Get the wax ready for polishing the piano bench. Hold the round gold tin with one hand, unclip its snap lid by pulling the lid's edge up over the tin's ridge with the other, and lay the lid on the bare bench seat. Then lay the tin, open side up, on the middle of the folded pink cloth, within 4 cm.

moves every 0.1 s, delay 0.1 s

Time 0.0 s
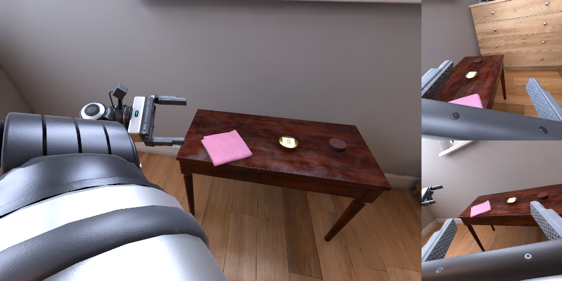C541 R594569266475507597596510524110e562601170 L485577358600507505502537407110e430594286

hold
R500502500 L500502500
R500508500e500508500 L500508500e500508500
R500515500e501516500 L500515500e500516500
R500522500e500521500 L500522500e500521500
R500525500e498522500 L500526500e501522499
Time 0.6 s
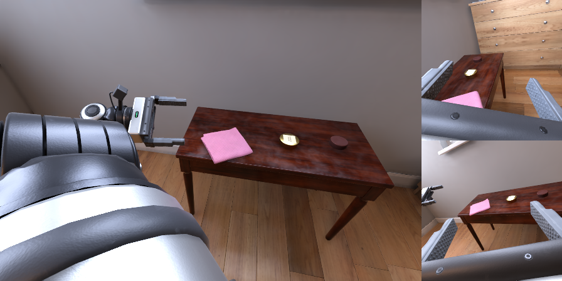C541 R594570266475507597596510524110e562601170 L485578358600507505502537407110e430594286

R500525500e498522500 L500526500e501522499
R500522500e500521500 L500521500e500521500
R500521500e500521500 L500520500e500521500
R500521500e500521500 L500520500e500521500
R500520500e501521500 L500520500e500521500
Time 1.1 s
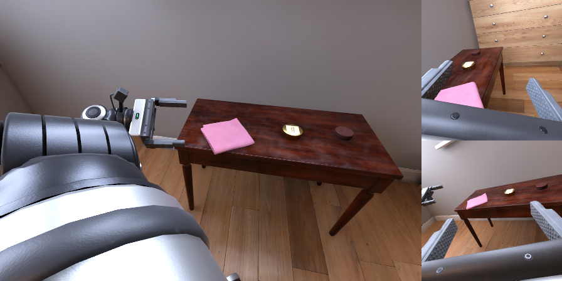C541 R594571266475507597596510524110e562602170 L485579357600507505502537407110e431595285

R500520500e501521500 L500520500e500521501
R500519500e501521500 L500519500e499520501
R500515500e503520501 L500515500e498519502
R500507500e503512501 L500508500e499512502
hold
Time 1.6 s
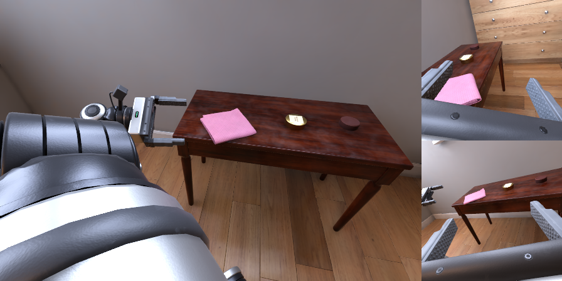C541 R594569266475507597596511524110e563601170 L485577357600507505502537407110e430594286

hold
hold
hold
L500500500
Re506495490
Re515487476
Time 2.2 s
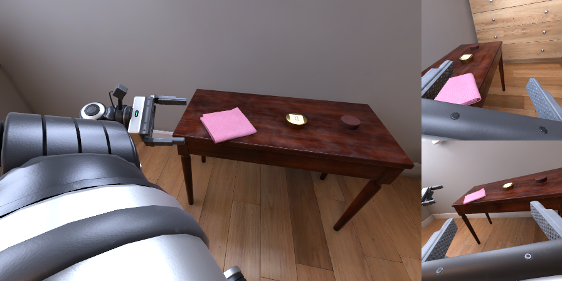C541 R594569266475507597596510524110e563601168 L485577357600507505502537407110e430594286

Re520481470
Re520478471
Re520476473
Re520475476
Re519475480
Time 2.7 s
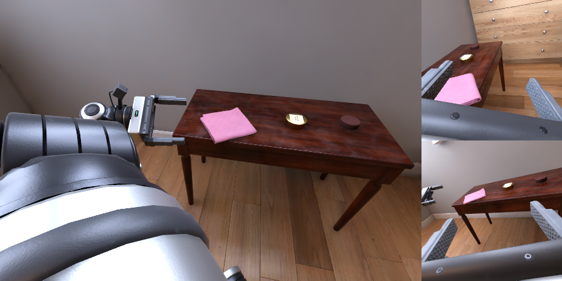C541 R594569266475507597596510524110e574588153 L485577357600507505502537407110e430594286

Re517474483
Re516474485
Re515475488
Re514477490
Re513478492
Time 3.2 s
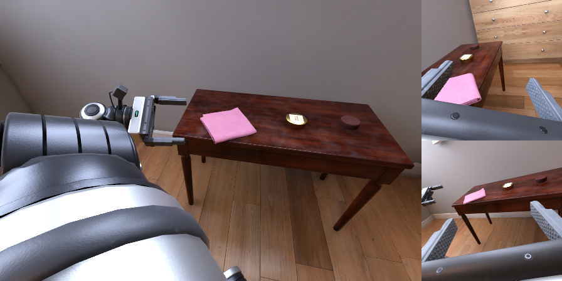C541 R594569266475507597596510524110e583575146 L485577357600507505502537407110e430594286

Re512479494
Re510480496
Re509481497
R500500501e509483498 L501501501
R499501511500501500500e510492507 L510501505499500502500
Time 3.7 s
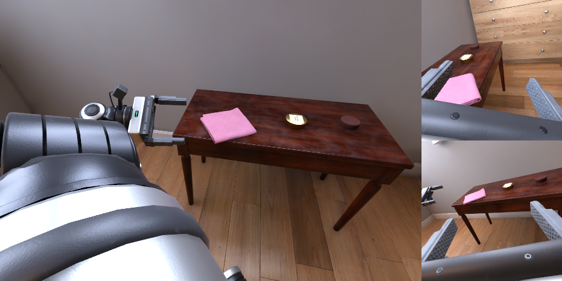C541 R594569266475507597596510524110e589564144 L486578358600507505502537407110e430594286

R498501524500503499500 L522501511497499504500
R496500537501505499500 L534502516496498506500
R495500547501506499500 L542503521495497508500
R495501552501506499500 L546503523494497509500
R495500553501506498500 L547503523494497509500
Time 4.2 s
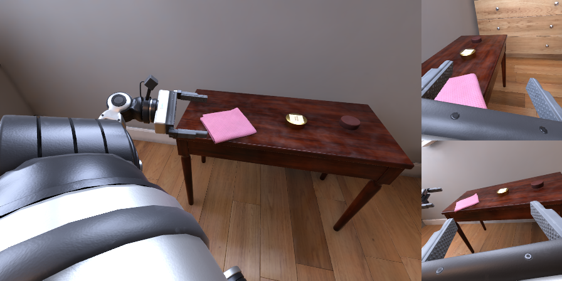C541 R592570287483506598598509516110e598565161 L504579367598519507501530405110e432593298

R495500553501507498500 L547504524494497509500
R495501553501507498500 L547504524494497510500
R496502553501507499500 L547503524494497510500
R496501553501507499500 L547503524494497509500
R495501553501507498500 L547503524494497509500
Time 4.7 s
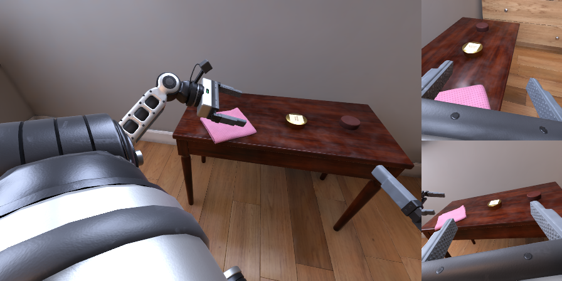C541 R590570316496504600600505504110e606555192 L530580380593537508501519402110e439584321

R495501554501507498500 L547503523494497509500
R495501554500507499500 L546503523494497509500
R495500554500507499500 L546504524494496509500
R494500553501507499500 L546506524494496509500
R494501553501507499500 L547508522494497509500
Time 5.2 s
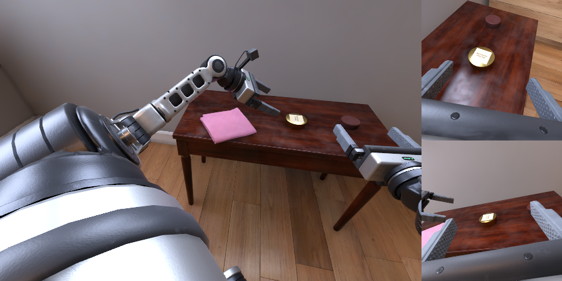C541 R587570345508502600600502492110e597554221 L556583392584553508504508400110e460573339

R495501550501507499500 L545510518494498509500
R496500546501506499500 L540513515495498508500
R496501539501505499500 L532517510497498506500
R496502531501504500500 L525519505498498504500
R498503518 L515513501498499502500
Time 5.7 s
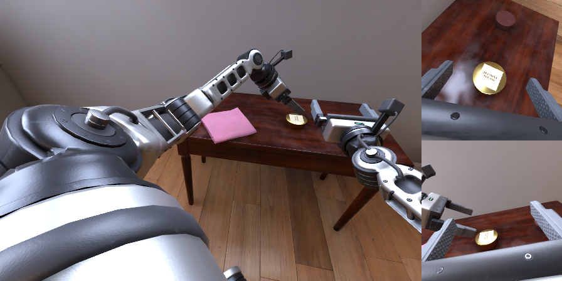C541 R585570368518499598598499482110e575556243 L575590399577564506507501400110e486567342

L505505500
R500502501
L500500500
hold
L500501500
L502508499
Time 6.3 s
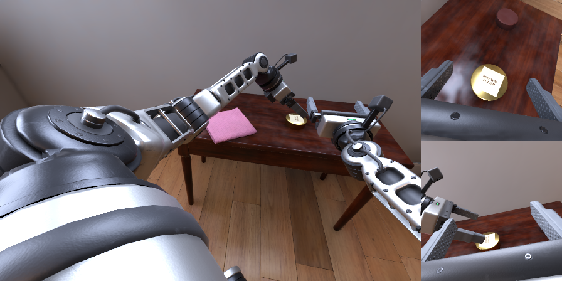C541 R584571370519500598598500481110e572557245 L576592399576564505507500400110e488567342

L505517499
L506522499
R501500500500501500500 L506522499
L505519499
L504514499
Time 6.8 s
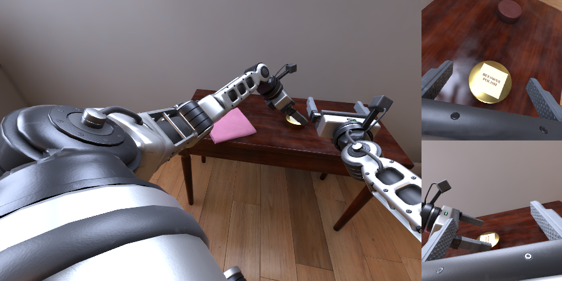C541 R585571370519500598598500481110e572557245 L579601399576564505507500400110e492569340

L502508500
hold
hold
L500500500500500500460
L500500500500500500460
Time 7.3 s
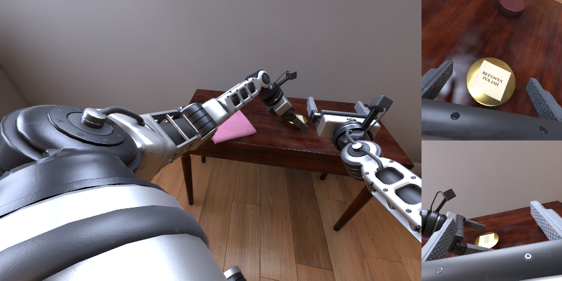C541 R585571370520500598598500480110e572557245 L580604399577564505507500400110e492569340

L500500500500500500460
L500500500500500500490
L500500500500500500490
L500500500500500500490
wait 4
L501490498500502500500
L502479496500503500500
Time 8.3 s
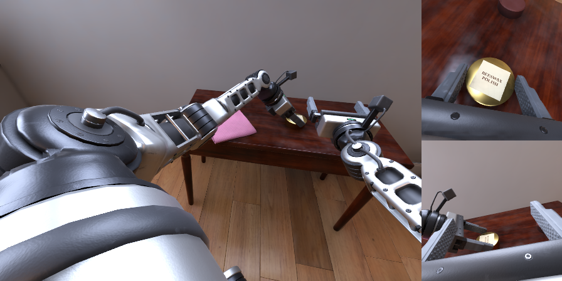C541 R585571370520500598598500480110e572557245 L580604399576564505507499400071e492569340

L504466494501505500500
L505459492500507500500
L505453489500508500500
L505453485500508500500
L506456478500508500500
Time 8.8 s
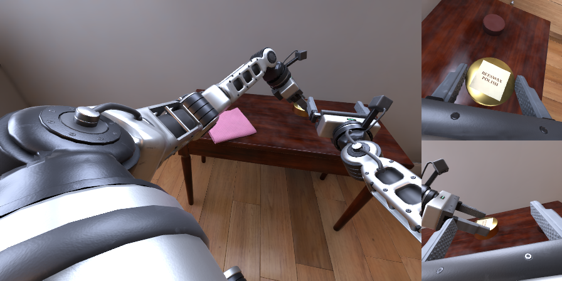C541 R585571370520500598598500480110e572557245 L582583394576564496495500400071e494561343

L506461471500507500500
L505470465500506500500
L503480462499506500500
L502489464499504499500e490508500
L502494468500503499500
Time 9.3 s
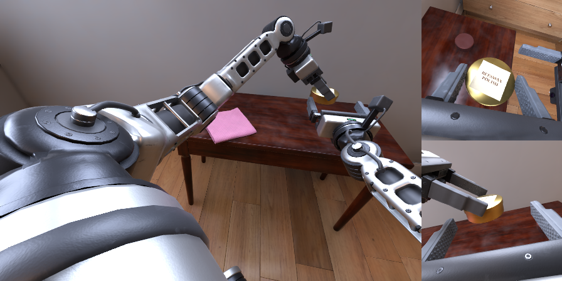C541 R585571370520500598598500480110e572557245 L585567377575564487483500401071e491563343

L502497474
L501498481
L500499490499501500500
hold
hold
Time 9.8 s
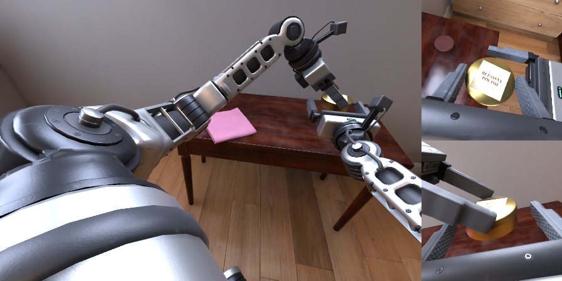C541 R585571370520500598598500480110e572557245 L585566366575564485481500402071e489565343

hold
R499500500500500500460
R499500500500500500460
R500500500500500500460
R500500500500500500460
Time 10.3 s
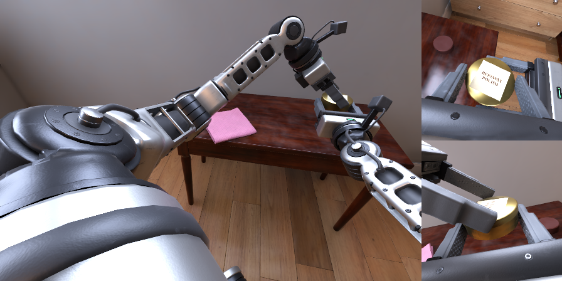C541 R584571370520500598598500480068e572557245 L585565366575564485481500402071e489565343

R500500500500500500490
R500500500500500500490
R500500500500500500490
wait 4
L500497500
L500495500
L500492500
L500489500
L500486500500500499500
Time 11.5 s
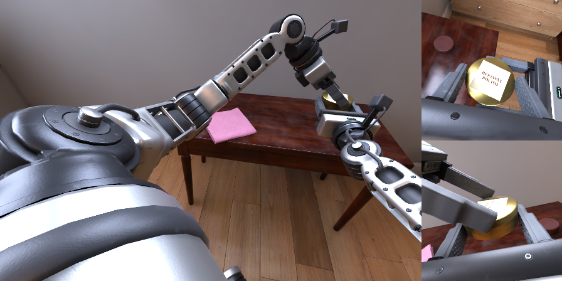C541 R584570370520500598598500480068e572557245 L585564366575564485481500402071e490564343

L499491500
L500490500
R500499500 L500489500
L500489500
L500490500
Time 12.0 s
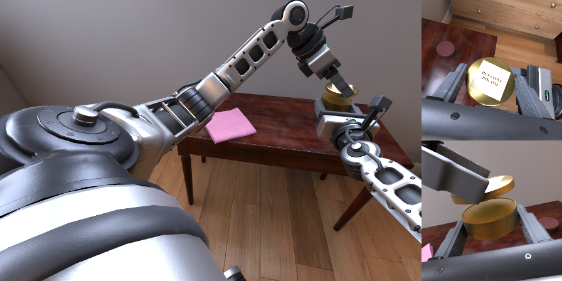C541 R584571370520500598598500480068e572557245 L585557366575564485481500402071e491561344

L500494499
hold
hold
hold
L498501514500499500500
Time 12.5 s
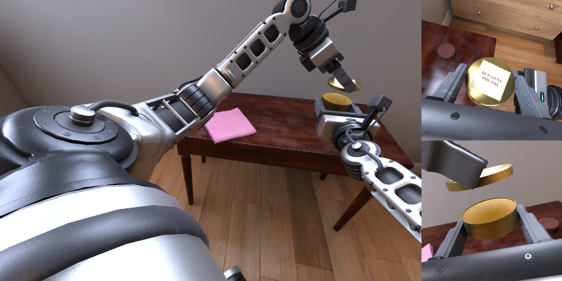C541 R584571370520500598598500480068e572557245 L585555366575564485481500402071e492560344

L496502528500497500500
L493505540500495500500
L492510547500494500500
L492521547500494500500
L493530541501493500500
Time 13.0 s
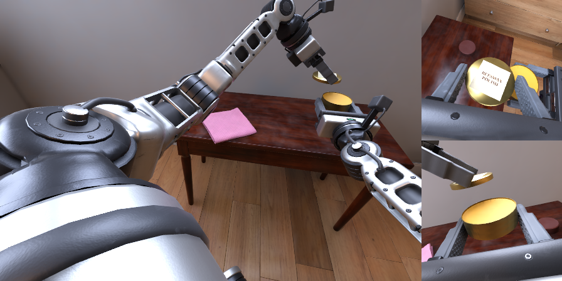C541 R584571370520500598598500480068e572557245 L582560387576564491489499401071e494555345

L495541531501493500500
L496548521500494500500
L498552512500494500500
L499552506501495500500
L500551503500495500500
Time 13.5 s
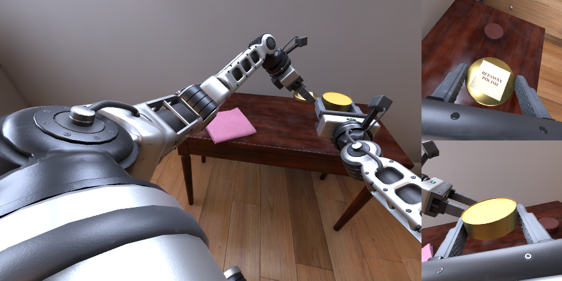C541 R584571370520500598598500480068e572557245 L580586398577564500500500400071e493563343

L500547503500495500500
L500540502
L499533501500497500500
L500525500
L500518501500498500500
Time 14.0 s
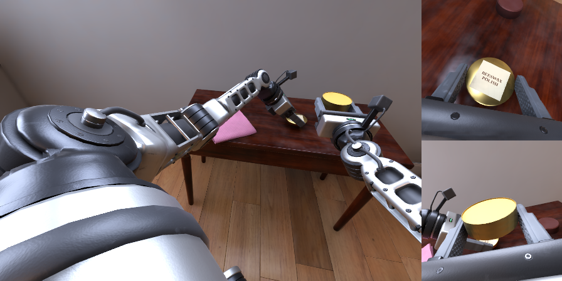C541 R584571370520500598598500480068e572557245 L580606398577564505506500400071e494570339

L500508501
hold
L500501500500500501500
hold
L500502499500500500523
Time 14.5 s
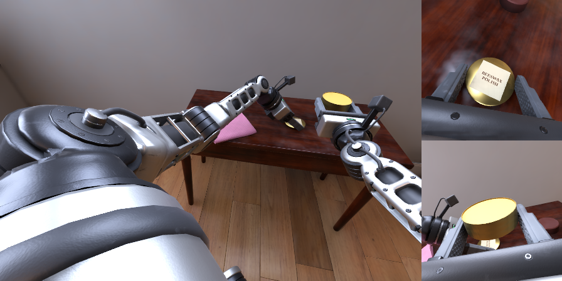C541 R584571370520500598598500480068e572557245 L580608399577564506507500400071e494570339

hold
hold
hold
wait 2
L500489500500501501500e497494505
L500474499500503501500
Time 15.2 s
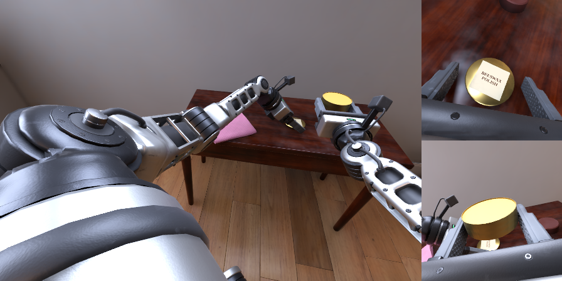C541 R584571370520500598598500480068e572557245 L580608399577564505507500400094e493570339

L500458500500504501500
L501453499500504501500
L500448499500504501500
L500448499500505501500
L501448498500505501500
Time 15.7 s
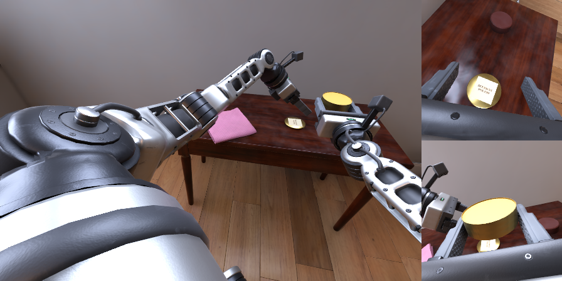C541 R584571370520500598598500480068e572557245 L580584398576565500500500400094e494560344

L501449495500505501500
L502451487500506501500
L504456477500506502500
L506470464500506502500
L508485454500506501500e492512500
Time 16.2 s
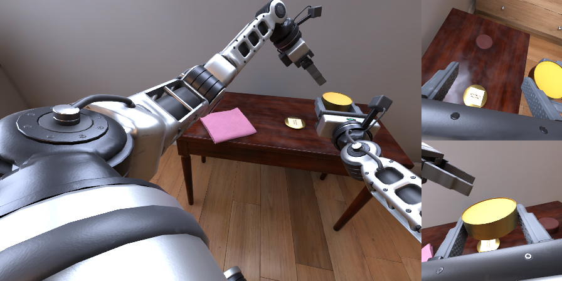C541 R584571370520500598598500480068e572557245 L581558391573567493490500401094e496551346

L508501452500505501500
L508510454500505501500
L506519464499504500500
L504524476
L502523489499501500500
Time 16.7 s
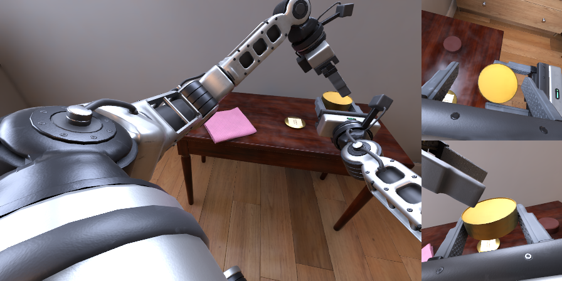C541 R584570370520500598598500480068e572556245 L585562368572569487482500402094e491562343

L501519496
L501511499
L500504500
hold
hold
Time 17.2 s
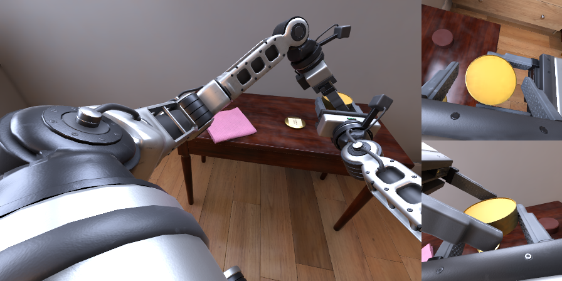C541 R584570370520500598598500480068e572556245 L585568366572568486481500402094e490564343

L500500500500500500460
L500500500500500500460
L500500500500500500460
L500500500500500500490
L500500500500500500490
L500500500500500500490
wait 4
R500500500500500500540
R500500500500500500540
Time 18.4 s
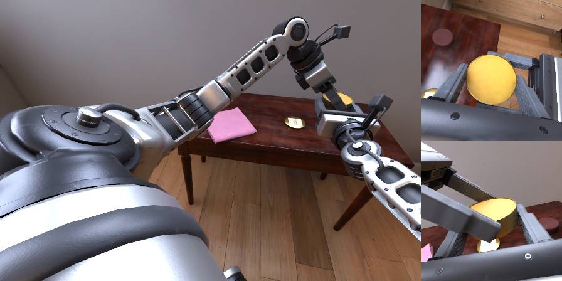C541 R584570370520500598598500480068e572556245 L585568366571569486481500402068e490564343

R500500500500500500530
hold
hold
hold
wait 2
R498499487 L501499513500497500500
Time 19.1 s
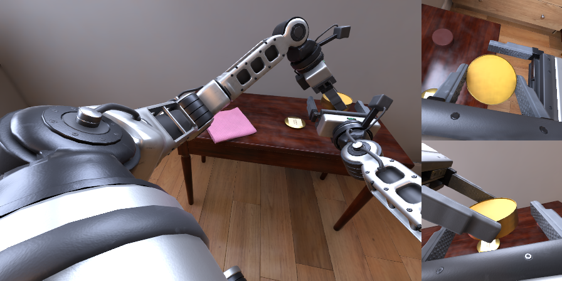C541 R584570370520500598598500480110e572556245 L585568366571569486481500402068e490564343

R495498474498500500500 L500498526500493500500
R494497467494500501500 L489501530501490500500
R492496466489499502500 L476505530501487500500
R494497469486499503500 L464508527500486500500
R495497474484500503500 L457510522500486500500
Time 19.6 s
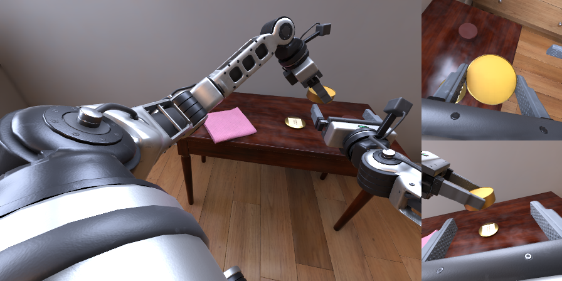C541 R581569354519514597598500481110e591545233 L576570381573569500501500400068e483565344

R496497481486500503500 L452512517500487500500
R498497487489500502500 L451512514500487500500e448505496
R499499492493500501500 L451513513500487500500
L451513512500488500500
R500500499499500500500 L451513512499488500500
